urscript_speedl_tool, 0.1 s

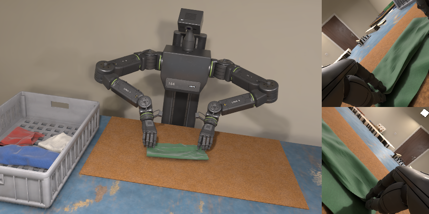R 39 787 1293, 7 96 -27, 25 -28 -93, 0, tips 13 33 105, 20 43 106, 3 40 107, -11 38 103, -24 40 92. L 269 788 1312, -9 96 -26, 32 28 91, 0, tips 14 -32 105, 23 -41 105, 3 -39 106, -11 -38 102, -23 -39 92. Base. Camera 807, 4 41 91, 99 -10 0

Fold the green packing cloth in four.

speedl(in_tool([0.000, 0.000, 0.000, 0.00, 0.00, 0.00]), a=5) # right
rq_move(255) # right
set_thumb([0.000, 0.000, 0.000]) # right
set_index([0.000, 0.000, 0.000]) # right
set_middle([0.000, 0.000, 0.000]) # right
set_ring([0.000, 0.000, 0.000]) # right
set_little([0.000, 0.000, 0.000]) # right
speedl(in_tool([0.003, 0.003, -0.002, 0.00, 0.00, 0.00]), a=5) # left
rq_move(255) # left
set_thumb([0.000, 0.000, 0.000]) # left
set_index([0.000, 0.000, 0.000]) # left
set_middle([0.000, 0.000, 0.000]) # left
set_ring([0.000, 0.000, 0.000]) # left
set_little([0.000, 0.000, 0.000]) # left
set_base([0.000, 0.000, 0.00])
